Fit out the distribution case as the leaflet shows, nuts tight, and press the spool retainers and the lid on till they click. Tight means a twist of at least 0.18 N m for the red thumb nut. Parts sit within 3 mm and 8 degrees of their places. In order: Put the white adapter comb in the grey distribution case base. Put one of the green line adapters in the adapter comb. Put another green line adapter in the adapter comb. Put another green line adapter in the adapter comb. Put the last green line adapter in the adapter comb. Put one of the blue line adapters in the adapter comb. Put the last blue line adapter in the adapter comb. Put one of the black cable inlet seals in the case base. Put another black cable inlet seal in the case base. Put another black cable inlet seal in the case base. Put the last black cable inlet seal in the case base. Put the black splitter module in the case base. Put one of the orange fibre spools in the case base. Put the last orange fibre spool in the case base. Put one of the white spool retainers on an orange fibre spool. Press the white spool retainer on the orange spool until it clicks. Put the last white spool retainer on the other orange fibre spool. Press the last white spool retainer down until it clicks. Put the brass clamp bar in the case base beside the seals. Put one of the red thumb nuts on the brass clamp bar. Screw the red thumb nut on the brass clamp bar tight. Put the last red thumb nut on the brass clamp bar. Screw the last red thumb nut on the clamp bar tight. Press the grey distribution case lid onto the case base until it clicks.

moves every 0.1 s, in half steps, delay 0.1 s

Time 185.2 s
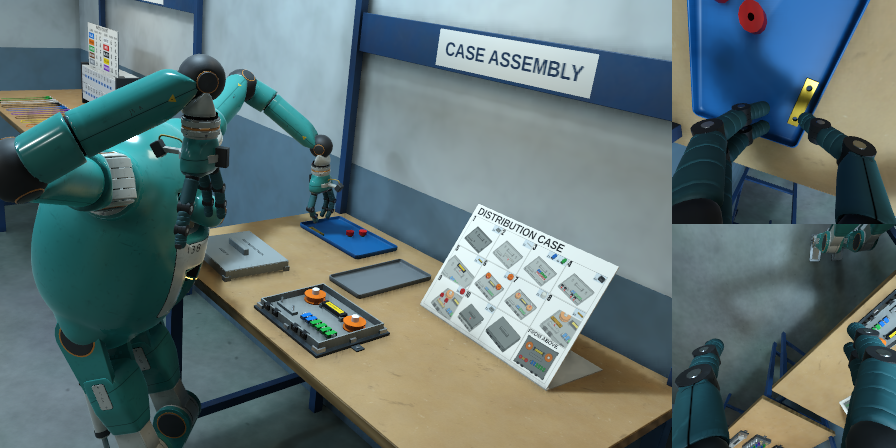C520 R452601510500600500519500598126t500425646i512574647m488574647e390577487 L504682761507599510439512422030t500524646i512477647m488477647e436583755

L501500498
L502500497
hold
hold
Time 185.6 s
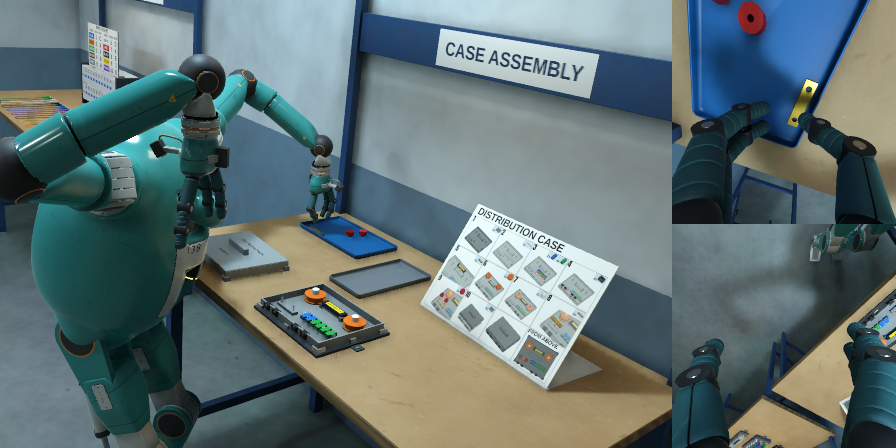C520 R452601510500600500519500598126t500425646i512574647m488574647e390577487 L504682761508599510439512422030t500524646i512477647m488477647e437583755

hold
L500506500
L499516502
L500526503
L500530503
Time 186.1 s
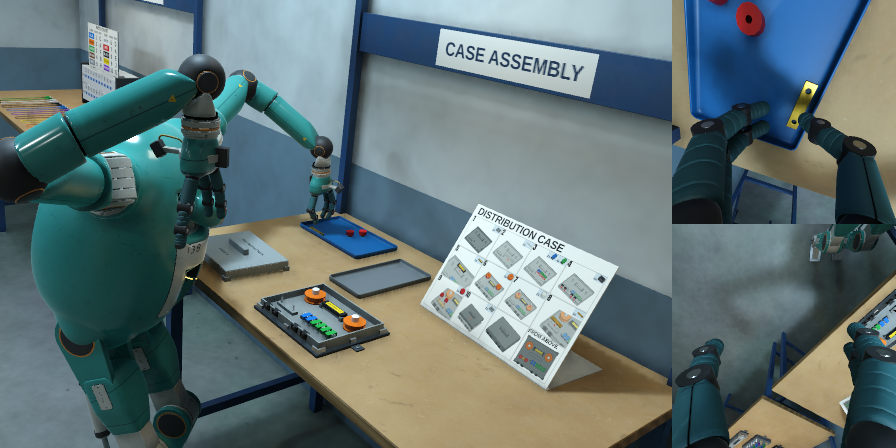C520 R452601510500600500519500598126t500425646i512574647m488574647e390577487 L504684761508599510439512422030t500524646i512477647m488477647e438584755

L499528502
L502520501
L505510503
L510506507
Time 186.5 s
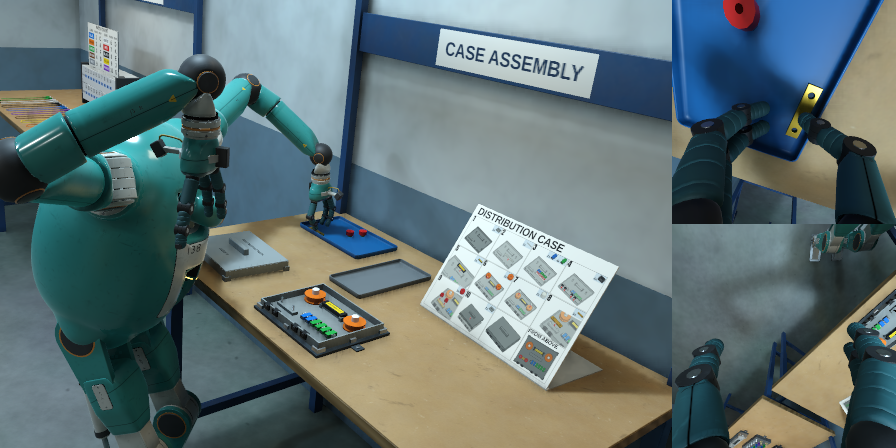C520 R452601510500600500519500598126t500425646i512574647m488574647e390577487 L504689761507599510439512422030t500524645i512477647m488477647e440586755

L515506510t500501500
L518506513
L520506514t500501500
L520506514
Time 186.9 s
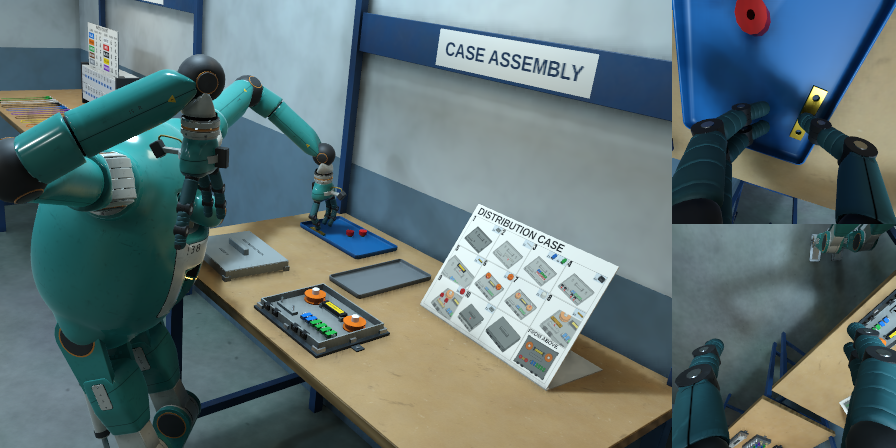C520 R452601510500600500519500598126t500425646i512574647m488574647e390577487 L507689763507599509439512422030t500524645i512477647m488477647e442588754

L520506514
L520504514t500500501
L518506513
L515498510
